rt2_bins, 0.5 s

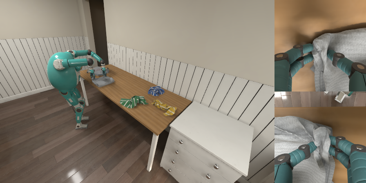R 309 109 849, 8 -12 -99, -57 81 -14, 15, tips 0 -15 143, 12 17 145, -12 17 145. L 488 242 827, 9 -19 -98, 40 -89 21, 25, tips 0 21 145, 12 -21 146, -12 -21 146. Base. Camera 581 -1679 1666, 22 82 -52, 97 -22 5

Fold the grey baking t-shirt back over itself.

0 129 128 127 128 128 128 252 128 130 128 128 125 128 128 125 128 128 128 127 128 128 128 255 128 111 122 128 142 124 128 142 124 128 128 128
